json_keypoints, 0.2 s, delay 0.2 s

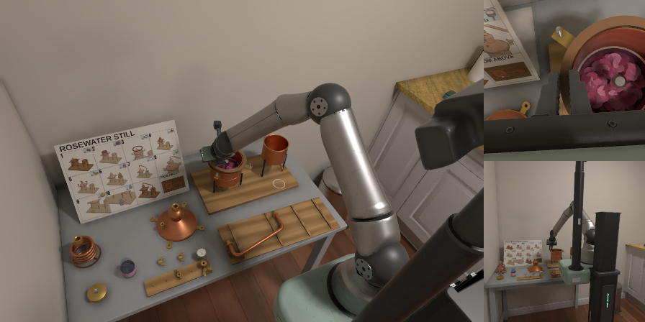R 670 186 191, 56 4 -82, -2 -100 -7, 10. Base. Camera -132 495 1038, 62 -35 -70, -41 -91 9
{"arm": {"points": [602.1, 180.5, 290.0, 670.1, 200.6, 192.0, 669.4, 170.6, 190.0]}, "base": [0.0, 0.0, 0.000]}

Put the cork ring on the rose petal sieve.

{"arm": {"points": [602.0, 181.2, 288.3, 670.6, 221.2, 191.7, 668.9, 151.3, 187.0]}, "base": [-0.2, 0.0, 0.000]}
